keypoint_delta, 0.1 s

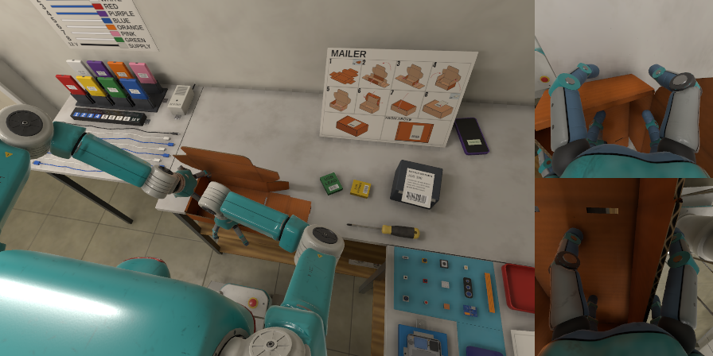R -217 882 319, 1 100 3, -85 2 -52, 126, tips 0 -72 123, 73 0 123, 0 73 123, -74 0 123. L -340 823 441, 10 90 42, -52 -31 79, 88, tips 0 51 123, 50 0 123, 0 -51 123, -51 0 123. Base. Camera 1653, -11 87 48, 99 13 0

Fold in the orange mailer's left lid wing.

R506513504496505490496494490t500501501i500500500m500500500r501500501 L500474510493526474502501462t500500500i500500500m500500500r500500500 B500500500
